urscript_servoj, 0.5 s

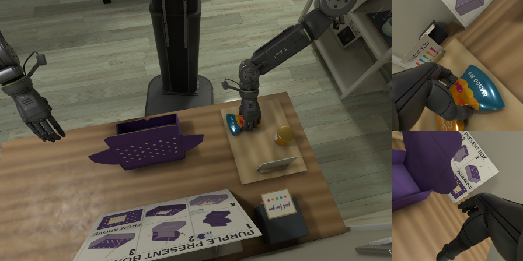R joints 104 68 -118 101 94 -37 -2, 541 -297 1013, 0 0 -100, 84 55 0, 81, tips 13 -10 103, 18 89 104, 3 90 105, -11 90 102, -24 88 86. L joints 75 61 -125 117 11 -57 110, 431 278 823, 0 0 -100, -97 -23 0, 38, tips 13 -11 105, 17 -62 105, 3 -61 105, -11 -58 103, -23 -59 92. Torso joints 788. Base. Camera 839 91 1636, -41 1 -91, -2 100 2
servoj([1.8182, 1.1804, -2.0621, 1.7651, 1.6385, -0.6474, -0.0408]) # right
rq_move(0) # right
set_thumb([0.013, -0.010, 0.103]) # right
set_index([0.018, 0.089, 0.104]) # right
set_middle([0.003, 0.090, 0.105]) # right
set_ring([-0.011, 0.090, 0.102]) # right
set_little([-0.024, 0.088, 0.086]) # right
servoj([1.3129, 1.0694, -2.1782, 2.0348, 0.1911, -0.9938, 1.9141]) # left
rq_move(134) # left
set_thumb([0.013, -0.011, 0.105]) # left
set_index([0.017, -0.062, 0.105]) # left
set_middle([0.003, -0.061, 0.105]) # left
set_ring([-0.011, -0.058, 0.103]) # left
set_little([-0.023, -0.059, 0.092]) # left
set_torso([0.788])
set_base([0.000, 0.000, 0.0000])

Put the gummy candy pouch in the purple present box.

servoj([1.8195, 1.1821, -2.0621, 1.7674, 1.6372, -0.6481, -0.0396]) # right
servoj([1.3541, 1.1282, -2.1587, 2.1160, 0.2095, -0.9753, 1.7778]) # left
rq_move(144) # left
set_thumb([0.012, -0.013, 0.105]) # left
set_index([0.017, -0.061, 0.104]) # left
set_ring([-0.011, -0.056, 0.103]) # left
set_little([-0.023, -0.058, 0.092]) # left
set_base([0.000, 0.000, 0.0001])
